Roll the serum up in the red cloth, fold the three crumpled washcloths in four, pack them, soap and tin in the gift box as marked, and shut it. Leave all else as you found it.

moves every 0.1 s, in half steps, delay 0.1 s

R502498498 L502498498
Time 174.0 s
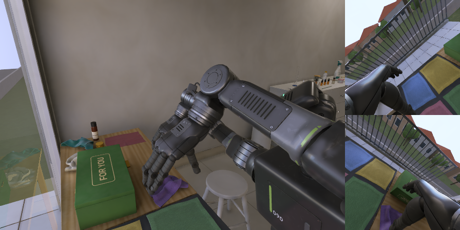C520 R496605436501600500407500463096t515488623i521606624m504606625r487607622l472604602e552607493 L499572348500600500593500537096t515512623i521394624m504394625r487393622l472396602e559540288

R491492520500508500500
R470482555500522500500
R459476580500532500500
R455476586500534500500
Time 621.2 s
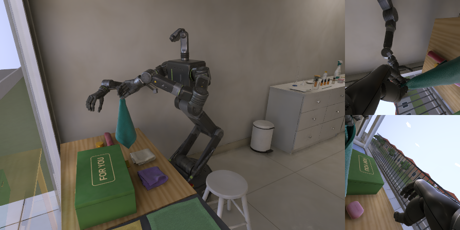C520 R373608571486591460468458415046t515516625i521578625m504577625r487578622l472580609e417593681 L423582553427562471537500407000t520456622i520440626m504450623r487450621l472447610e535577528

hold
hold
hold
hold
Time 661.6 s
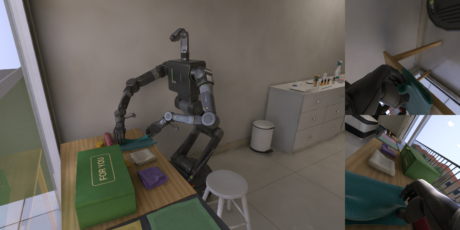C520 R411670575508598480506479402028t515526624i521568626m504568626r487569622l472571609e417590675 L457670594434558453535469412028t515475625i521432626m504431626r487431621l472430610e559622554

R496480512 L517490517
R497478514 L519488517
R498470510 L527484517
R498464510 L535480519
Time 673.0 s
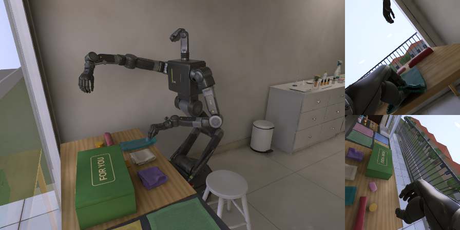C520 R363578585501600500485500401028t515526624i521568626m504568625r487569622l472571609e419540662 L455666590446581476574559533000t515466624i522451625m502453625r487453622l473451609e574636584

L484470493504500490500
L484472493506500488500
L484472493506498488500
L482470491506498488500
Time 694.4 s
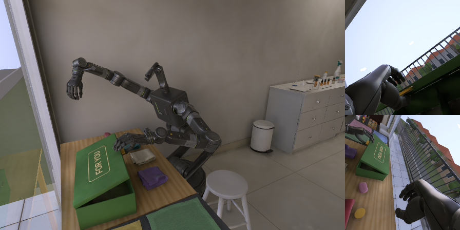C520 R349585571500600500489500401028t515526624i521568626m504568625r487569622l472571609e394571648 L432624472430557456548582530038t515480624i521427625m504426625r487426622l472424609e550638515

L474438493500496502500
L470440491498496502500
L468442489498496502500
L464444489498496502500
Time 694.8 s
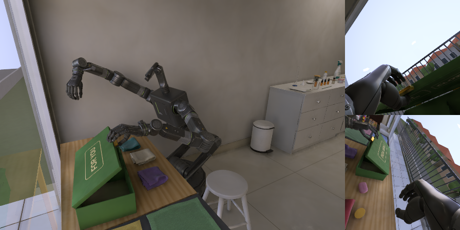C520 R349585571500600500489500401028t515526624i521568626m504568625r487569622l472571609e394571648 L426611469431556454546583531038t515479624i521427625m504426625r487426622l472424609e539637511

L459448488498496502500
L457450488498496502500
L455454486498496502500
L453456486498496502500
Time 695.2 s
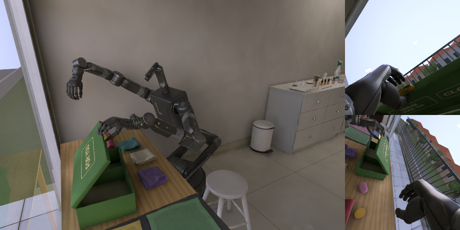C520 R349585571500600500489500401028t515526624i521568626m504568625r487569622l472571609e394571648 L417601466432555451544584532038t515479624i521427625m504426625r487426622l472424609e525635509

L451460484498496502500e432482497
L449462484498496502500e434480501
L447466482498496502500t499500500e430480503
L449470484498496502500e434482507
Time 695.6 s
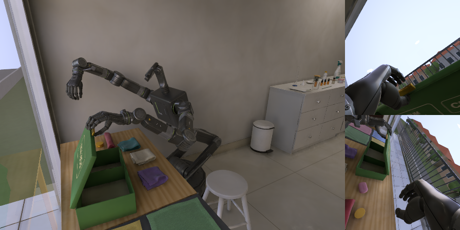C520 R349585571500600500489500401028t515526624i521568626m504568625r487569622l472571609e394571648 L406593461433554449543584533037t515479624i521427625m504426625r487426622l472424609e511631509

L468482491498496502500
Lt500501500
hold
hold
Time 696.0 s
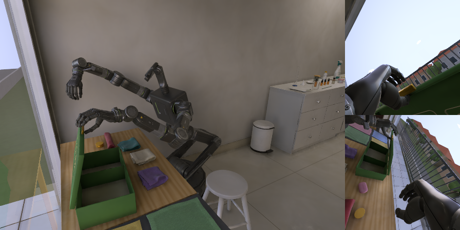C520 R349585571500600500489500401028t515526624i521568626m504568625r487569622l472571609e394571648 L400590459433553447542585533038t514480624i521427625m504426625r487426622l472424609e506629509

hold
L490492498
R502500504 L480486495
L476484495498498500500
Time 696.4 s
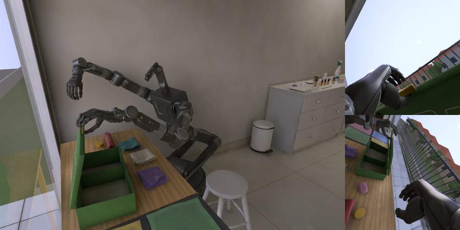C520 R349585571500600500489500401028t515526624i521568626m504568625r487569622l472571609e394571649 L399589459433553447541585533039t515480624i521427625m504426625r487426622l472424609e503628510

L478484493
L476486493500498502500
L476488493500498502500
L476492493
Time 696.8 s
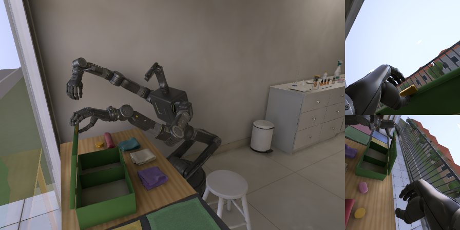C520 R349585571500600500489500401028t515526624i521568626m504568625r487569622l472571609e394571649 L393587456434552446540585533039t515480624i521427625m504426625r487426622l472424609e497626511

L476492493498498500500
L476492493
L474494493498498502500
L476494493
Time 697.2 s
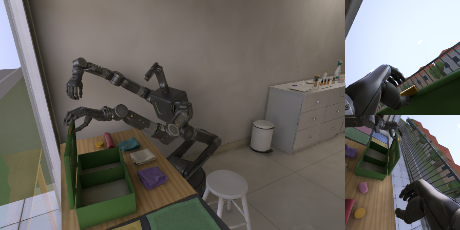C520 R349585571500600500489500401028t515526624i521568626m504568625r487569622l472571609e394571649 L388586454434552445540585533039t515480624i521427625m504426625r487426622l472424609e491623513

L476494495500498502500
L478496495500498500500
L478498495498498500500
L480496495
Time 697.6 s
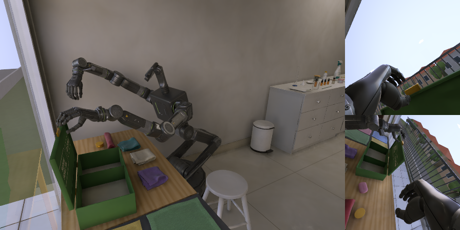C520 R349585571500600500489500401028t515526624i521568626m504568625r487569622l472571609e394571649 L382586452435551444539586533039t515480624i521427625m504426625r487426622l472424609e485621515

L480498495500498502500
L480498493
L480498495498498500500
L480498495498498500500
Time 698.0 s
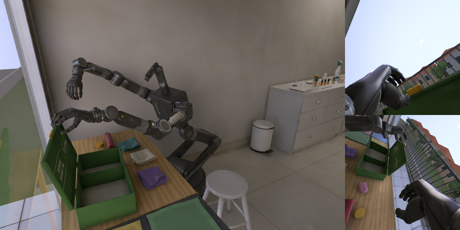C520 R349585571500600500489500401028t515526624i521568626m504568625r487569622l472571609e394571649 L378586450435551444538586533039t515480624i521427625m504426625r487426622l472424609e480618518

L482498497
L490498498
hold
hold
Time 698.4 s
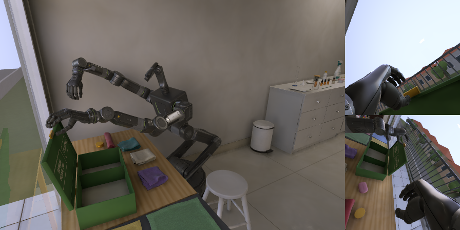C520 R349585571500600500489500401028t515526624i521568626m504568625r487569622l472571609e394571649 L374586449435550443538586533039t515480624i521427625m504426625r487426622l472424609e477616520

hold
hold
hold
L504498504
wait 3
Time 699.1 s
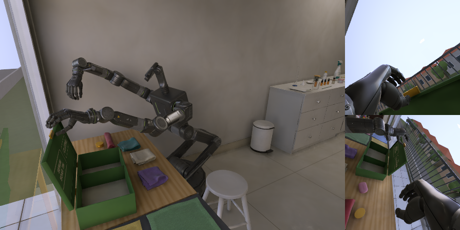C520 R349585571500600500489500401028t515526624i521568626m504568625r487569622l472571609e394571649 L374586449435550443538586533039t515480624i521427625m504426625r487426622l472424609e477616520

L539504516506502494500t500504500i500495500m500496500r500495500l500495500
L575514531510506488500t500503500i500497500m500497500r500497500l500497500e582538457
L594520536511508486500t500508500i500492500m500492500r500492500l501492500e598536454
L592522540511508486500t501502500i500498500m500498500r500498500l501498500e593524464
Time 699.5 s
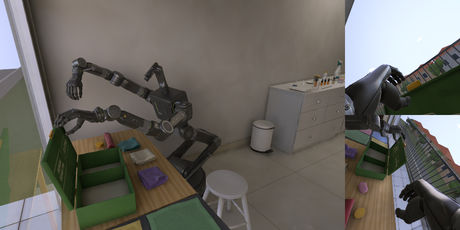C520 R349585571500600500489500401028t515526624i521568626m504568625r487569622l472571609e394571649 L387589454437557447544582536046t514484624i522423625m504423625r487422622l472420609e491622513

L590522540513508483500t501506500i499494500m500494500r500494500l501496500
L588522541513510483500t500507500i499493500m500493500r500493500l501496500
L584532539513510481500t500507500
L579542535515510477500i500496500
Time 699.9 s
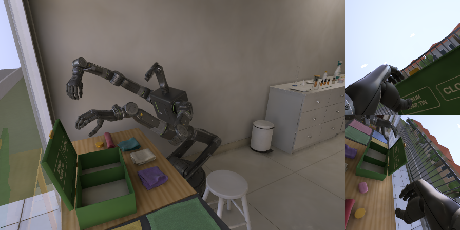C520 R349585571500600500489500401028t515526624i521568626m504568625r487569622l472571609e394571649 L406596462442568457555573540062t515491624i521415625m504415625r487414622l473414609e510625508

L577546533515510475500l500498500
L577546533515510477500l499498500
L575546535515510477500l499498500
L575546535515510475500
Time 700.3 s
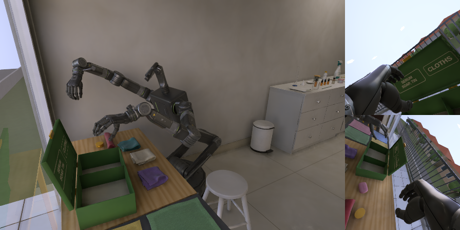C520 R349585571500600500489500401028t515526624i521568626m504568625r487569622l472571609e394571649 L422607469451581468569558543064t515493624i521414625m504413625r487413622l473411609e526626507

L575546533515510475500e568490505
L575546533515510475500e570490509
L575546533515510477500
L573546533513510477500
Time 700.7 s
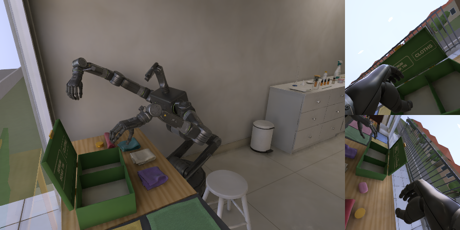C520 R349585571500600500489500401028t515526624i521568626m504568625r487569622l472571609e394571649 L439617476464591480581541543065t515493624i521414625m504413625r487413622l472411609e542624509

L563556528513508477500
L553562524511506478500
L547566524511506478500
L549566524509506478500
